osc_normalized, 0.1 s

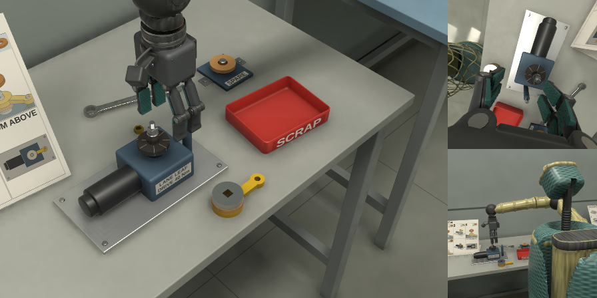R 615 307 169, -1 0 -100, 100 3 -1, 74. Camera 38 731 818, 51 -48 -71, -67 -74 2

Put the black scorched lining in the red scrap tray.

[0.054, 0.020, -0.087, 0.000, 0.000, 0.000, -0.33]
